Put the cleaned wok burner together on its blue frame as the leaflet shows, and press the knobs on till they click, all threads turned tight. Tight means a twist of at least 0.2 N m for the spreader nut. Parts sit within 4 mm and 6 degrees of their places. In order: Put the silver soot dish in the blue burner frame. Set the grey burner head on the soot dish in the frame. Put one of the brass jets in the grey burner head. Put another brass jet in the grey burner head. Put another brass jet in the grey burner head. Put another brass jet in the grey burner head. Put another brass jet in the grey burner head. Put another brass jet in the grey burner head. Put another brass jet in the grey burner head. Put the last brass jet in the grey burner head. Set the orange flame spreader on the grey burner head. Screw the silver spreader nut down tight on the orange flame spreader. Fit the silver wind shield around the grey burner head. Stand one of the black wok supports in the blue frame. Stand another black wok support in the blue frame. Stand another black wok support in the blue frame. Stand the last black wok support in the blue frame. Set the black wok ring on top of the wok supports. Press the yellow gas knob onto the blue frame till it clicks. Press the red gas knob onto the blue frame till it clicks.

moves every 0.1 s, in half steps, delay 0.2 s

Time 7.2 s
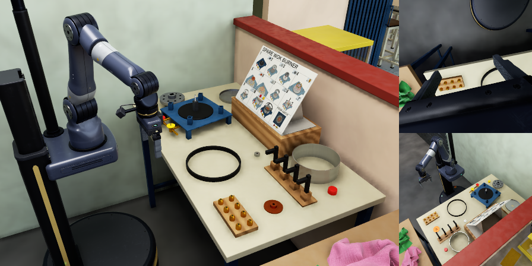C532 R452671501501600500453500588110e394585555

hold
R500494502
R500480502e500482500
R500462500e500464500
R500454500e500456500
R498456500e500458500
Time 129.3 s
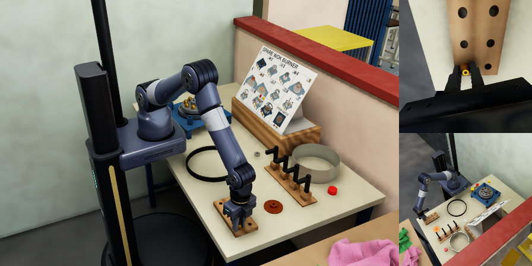C532 R526736470500600500579500561020e494612511

hold
R500480500
R500460506
R500452530500498500500
R500458560500496500500
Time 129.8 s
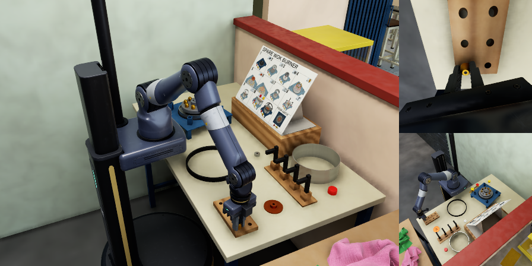C532 R526731471500600500579500561019e493609513

R500466584500496500500
R499472600500494500500
R499478606500494500500
R497482606500494500500
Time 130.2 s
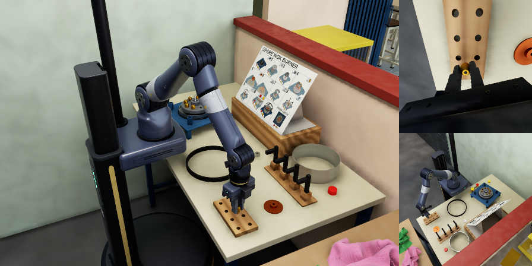C532 R526725487500600500577500564019e493598523

R497482606502494500500
R497482608502494500500
R497482606
R495482606500496500500
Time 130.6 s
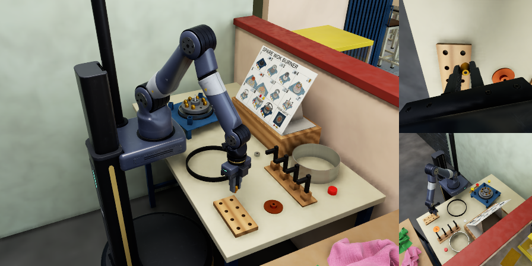C532 R525721511500600500574500567019e493589536

R493482608500494500500
R491482608502494500500
R491484606502494500500
R489484606502494500500
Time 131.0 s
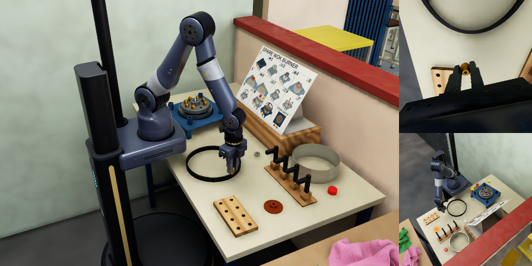C532 R523717537500600500571501570019e493583550

R487482604502494500500
R485482606502494500500
R485482606500494500500
R483484604500494500500
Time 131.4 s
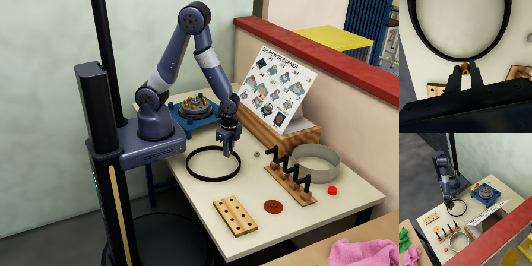C532 R521714560500600499568501573019e490578564

R481484606502494500500
R481482606
R479482604502496500500
R477484606502494500500
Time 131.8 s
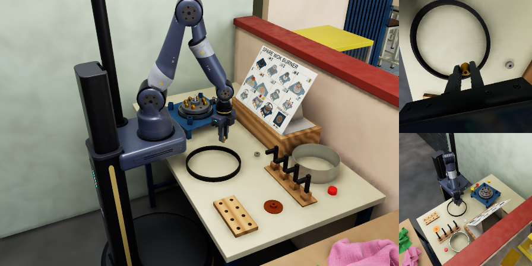C532 R517711580500600499566501575019e485575577

R475484604502494500500
R473482604502494500500
R473482604502494500500
R473484604502494500500
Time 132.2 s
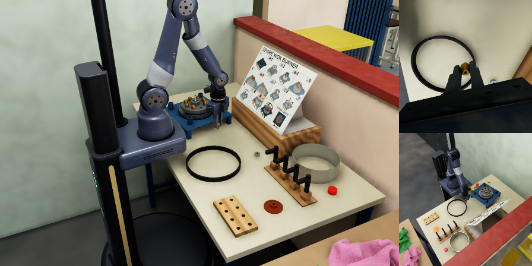C532 R510707605500600499562501579019e478573588

R471484602502494500500
R469484602
R467484602502496502500
R467484604502494502500
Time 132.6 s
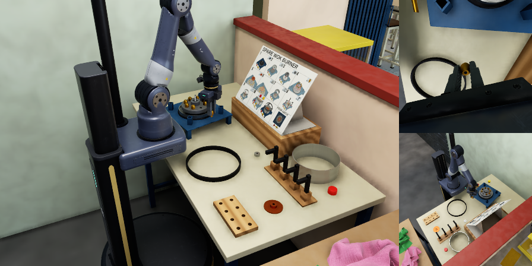C532 R505704624501600499559500581019e472573597

R467488604502494500500
R467498600502494500500
R472514592
R478530576500496502500
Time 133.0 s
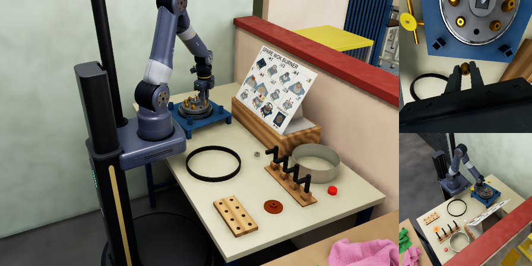C532 R497702646501600500555500583019e469575606

R488538546
R496534516502498500500
R500520502
hold
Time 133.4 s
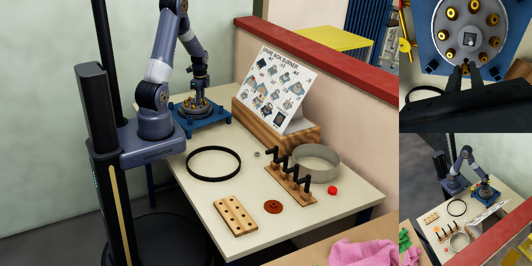C532 R494709657500600499553501585019e471580617

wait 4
R500498496
hold
R502500496
hold
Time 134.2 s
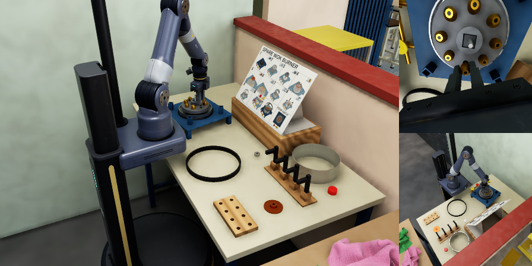C532 R494710657500600500553500585019e471581617

hold
R498504498
R498510498
R498512498
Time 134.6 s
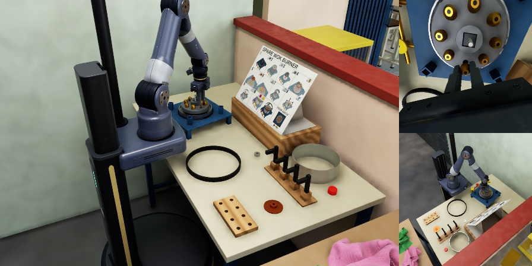C532 R494710657500600500553500585019e471581618

R500512498
R500512498
R500512498
R500512498
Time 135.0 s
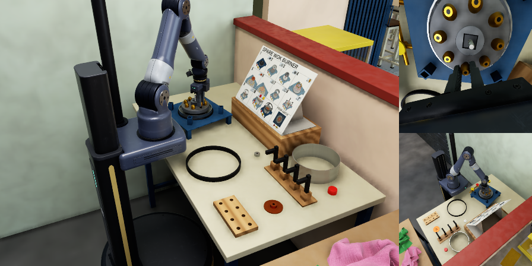C532 R494713657500600500553500585019e472583620

R500510498
R500506498
hold
hold
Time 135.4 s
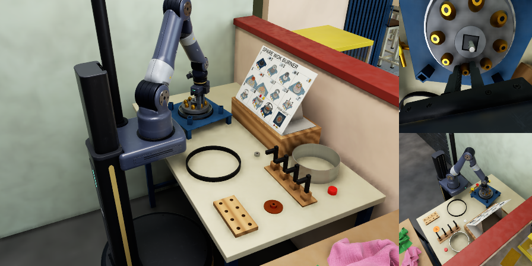C532 R494716657500600500553500585019e473584621

R500498498502500500510
R500498498502500500508
hold
hold
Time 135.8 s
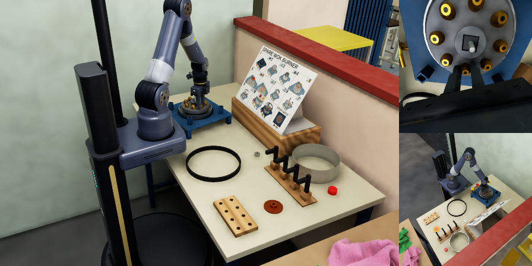C532 R494716657500600501553499585027e473584621

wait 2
R500480498
R500458496
R506444484500498500500
R514444464500496500500
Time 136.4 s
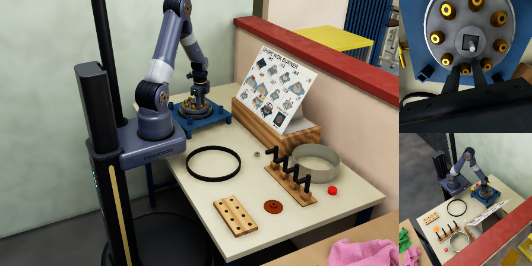C532 R494713657500600501553499585027e472581618

R526460436500490500500
R536482412500486500503
R543500400498484500500
R543510398498484500500
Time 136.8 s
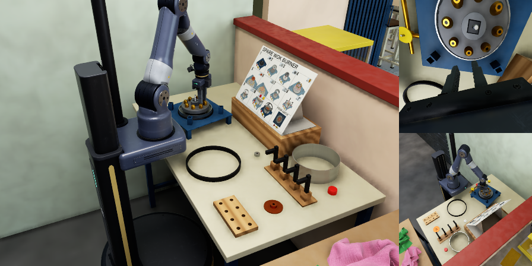C532 R499703644500600501547499588029e470575606

R543514400500484500500
R543516398500484500500
R543518398498484500500
R543518398498484500500
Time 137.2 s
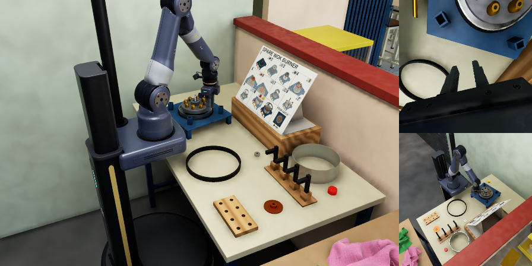C532 R509706623500600501536499593030e476574597

R543518400498484500503
R543518398500484498500
R543518398500484498500
R543518398498484500500
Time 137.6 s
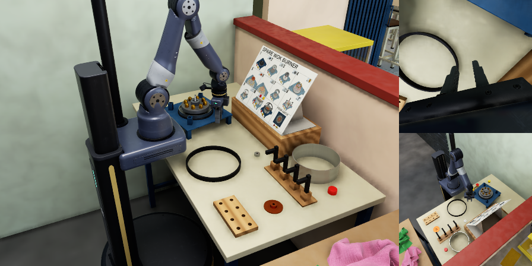C532 R517709604499600501526500596033e484575588

R545518398498484500500
R543518398498484500500
R543518398498484498500
R543518400498484498503
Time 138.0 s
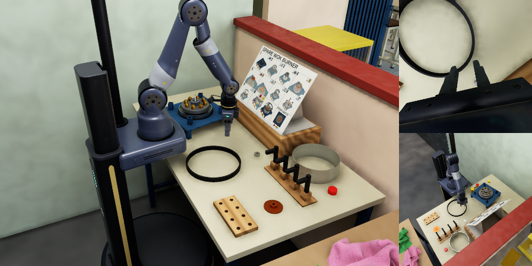C532 R526713582499600501515499599033e492579577

R545520398498484500500
R545520398498484500504
R543518400498484500500
R543518400500484500500
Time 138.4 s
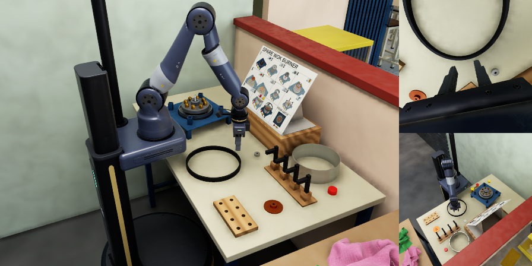C532 R537717557500600501501499600037e499584564

R543518400500484500500
R543520398498484498500
R541518400498484498500
R543518400498484500503
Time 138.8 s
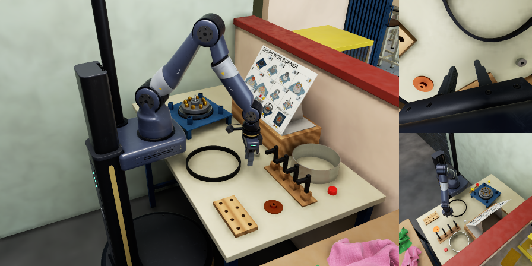C532 R546721536500600501489499599037e505591551

R543520400498484500500
R540520404498486500500
R538520410500486500500
R534522420500488500500
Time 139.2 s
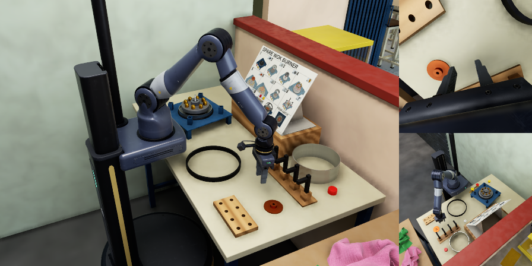C532 R554725516500600500478500598040e509602539

R524522440498490498500
R514520464498494498500
R506510484
hold
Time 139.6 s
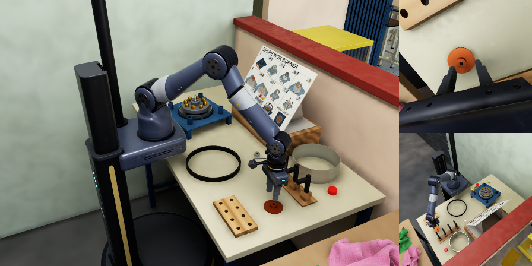C532 R561730500500600500470500595040e512611532

hold
hold
R500500502
R500502502
R500518504
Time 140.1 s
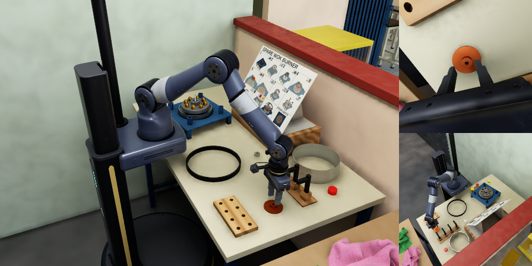C532 R561731500500600500470500595040e512612531

R500534506
R500540506
R500532502
R498518500
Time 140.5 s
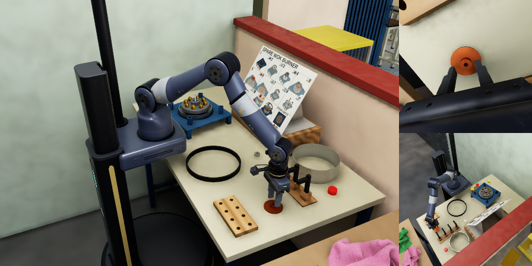C532 R562736500500600500470500595040e515616531

hold
R498500502
R498500502500500500460
hold
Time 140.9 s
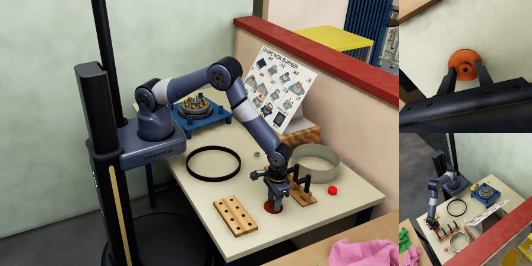C532 R562739500500600500470500595040e515618530

R500498500
hold
hold
hold
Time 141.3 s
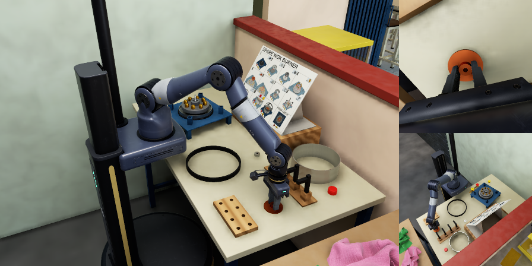C532 R562740500500600500470500595026e515618530

hold
hold
hold
R498498502
R496498504
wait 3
R494482512
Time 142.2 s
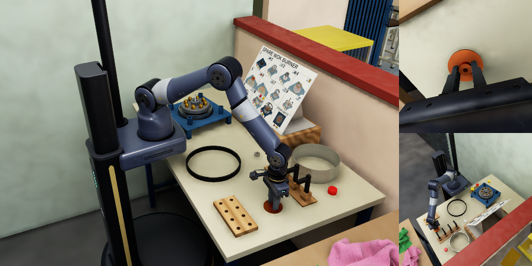C532 R562740501500600500470500595025e515617530

R488468528
R476460556
R464462580
R458464592
R457468596
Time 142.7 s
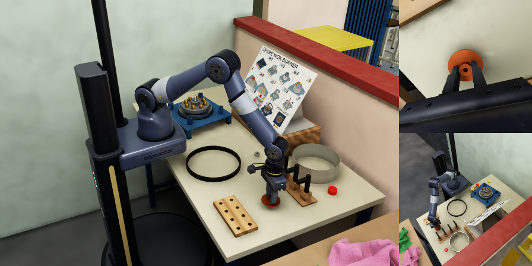C532 R558734509500600500470500595025e512607537

R457470596
R458472592
R456472594
R458474594
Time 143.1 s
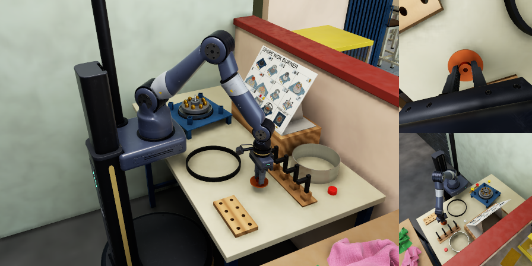C532 R547727532500600500470501595025e508596549

R458474594
R458472594
R458472594
R458472594
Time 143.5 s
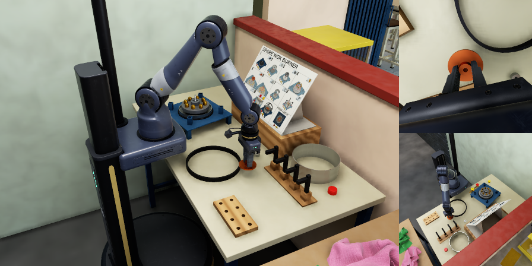C532 R538721553500600500470500595025e503587561

R458474594
R460474594
R460472594
R458472594
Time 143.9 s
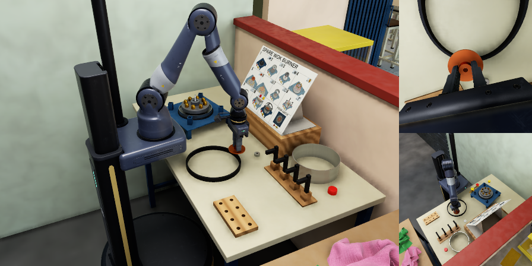C532 R529716573500600500470500595025e495580574

R460474594
R460474596
R460474594
R460472594
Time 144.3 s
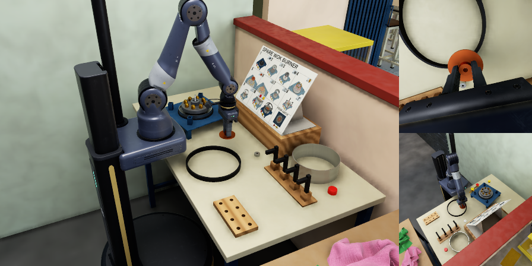C532 R521711592500600500470500595025e485576585

R460472594
R458472594
R460474594502500500500
R462474594
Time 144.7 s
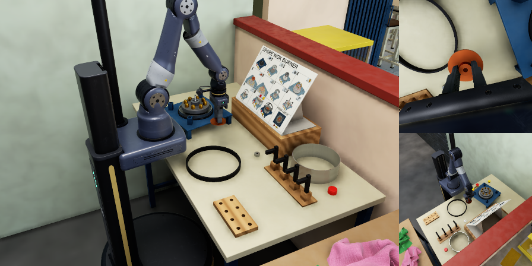C532 R511705612500600500470500595025e475573593

R460474596
R460474596
R460472596
R460474596
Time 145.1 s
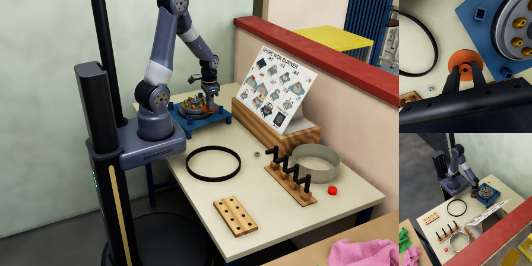C532 R502700632500600500470500595025e468572599

R459478598
R460482596
R462494592
R468508580
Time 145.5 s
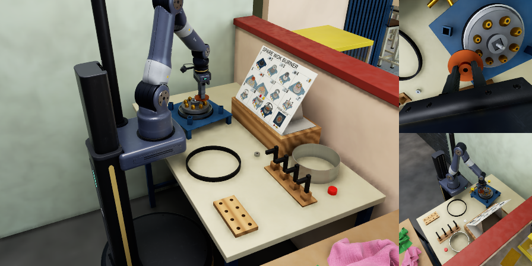C532 R493695653500600500470500595025e464574606

R478520554
R490524526
R498514508
R500502502
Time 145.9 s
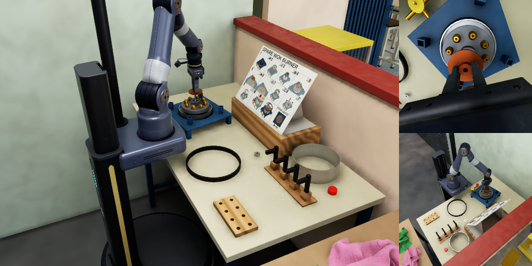C532 R487698668500600500470500595025e464578616

hold
hold
hold
hold
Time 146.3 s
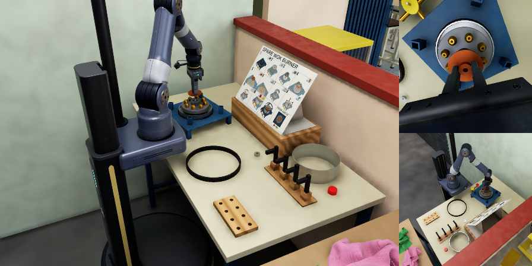C532 R486699668499600501470499595025e464578616

R502498496
R502498494
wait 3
R500502496
R500504496
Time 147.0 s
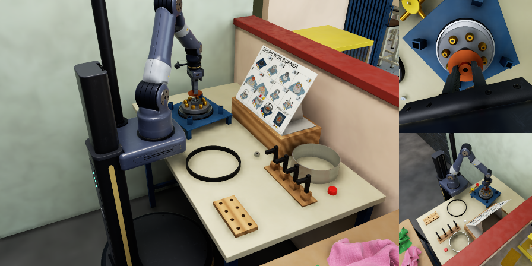C532 R487699668499600501470499595025e465578616

R500506496
R500508498
R500510498
R500508498
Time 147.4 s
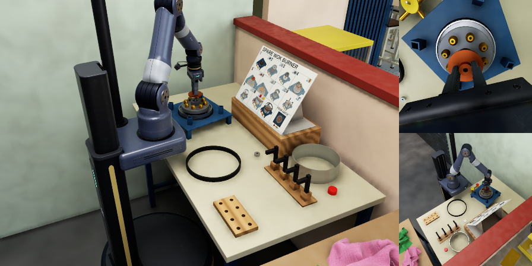C532 R487702668499600500470499595025e465579617

R500504498
hold
hold
hold
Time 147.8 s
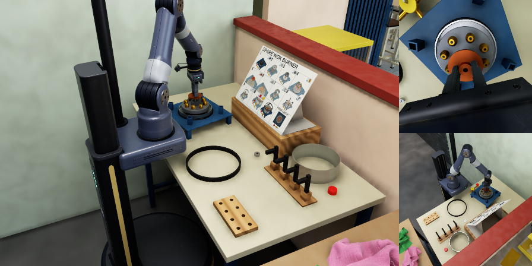C532 R487703668499600501470499595025e466580618

R500514496
R500530496
R500532498
R500520498
hold
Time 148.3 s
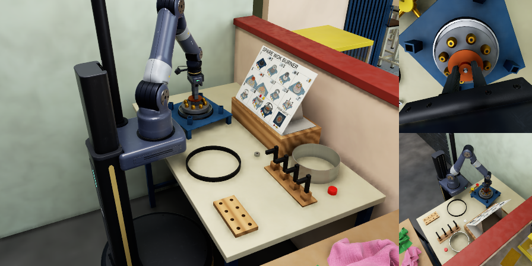C532 R487709668499600500470499595025e467582621

hold
R500498498
hold
R500500498500500502511
hold
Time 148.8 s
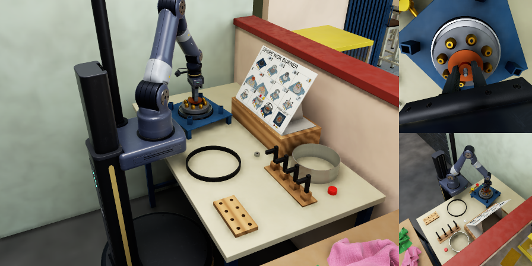C532 R487709668499600500470499595025e467583622

hold
hold
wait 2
R500480498
R500458496
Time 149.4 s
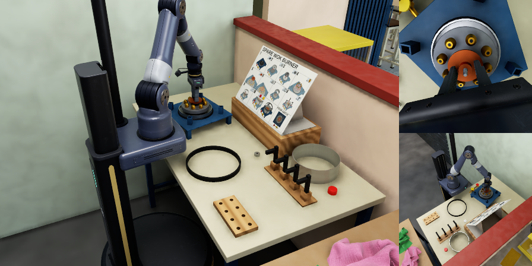C532 R487709668499600500470499595036e468583622

R502434488
R506426472
R512444442
R518474414
